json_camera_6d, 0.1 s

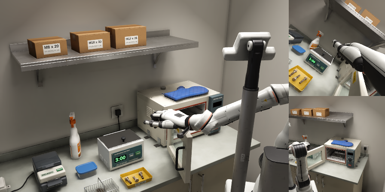R 83 192 1377, -32 67 67, -56 -70 44, 0, tips 91 136 113, 33 114 149, 6 120 158, -19 111 150, -45 97 130. Camera 906, -1 -94 -35
{"arm": {"position": [0.083, 0.192, 1.377], "rotation": [-0.768, 0.230, -0.597, -0.556, -0.703, 0.444], "gripper": 0.000, "thumb": [0.091, 0.136, 0.113], "index": [0.033, 0.114, 0.149], "middle": [0.006, 0.120, 0.158], "ring": [-0.019, 0.111, 0.150], "little": [-0.045, 0.097, 0.130]}}

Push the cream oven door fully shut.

{"arm": {"position": [0.092, 0.213, 1.391], "rotation": [-0.806, 0.209, -0.553, -0.516, -0.707, 0.484], "gripper": 0.000, "thumb": [0.092, 0.135, 0.113], "index": [0.033, 0.114, 0.149], "middle": [0.006, 0.120, 0.158], "ring": [-0.019, 0.111, 0.150], "little": [-0.045, 0.097, 0.129]}}
